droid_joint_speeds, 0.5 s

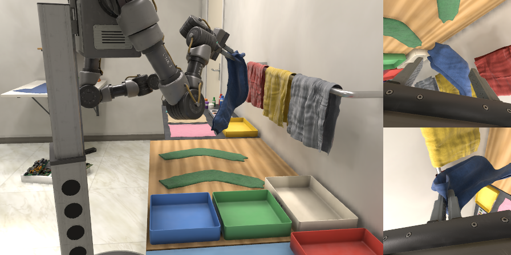R joints 25 1 -25 136 -44 -104 159, 522 -89 460, 88 9 -47, -48 9 -87, 6. L joints -16 -6 -9 122 -35 -51 146, 420 33 234, 67 -53 -53, 74 43 51, 92. Torso joints 944. Base. Camera -136 -1211 537, 38 88 -28, 92 -39 1

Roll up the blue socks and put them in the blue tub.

[0.01, 0.01, 0.01, -0.01, -0.03, -0.02, 0.05, 0.97, 0.06, 0.25, -0.43, 0.00, 0.59, 0.00, -0.06, 0.12, 0.000, 0.000, 0.000, 0.000]
